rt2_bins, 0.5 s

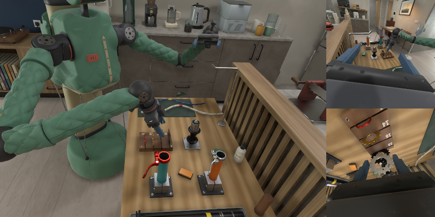R 752 -93 883, 25 37 -90, -66 75 12, 67. L 637 342 1116, 44 -89 -7, -89 -43 -12, 110. Camera 1176 -599 1468, -52 62 -59, 73 68 7

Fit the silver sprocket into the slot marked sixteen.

0 128 127 112 113 115 149 139 128 128 128 128 128 128 0
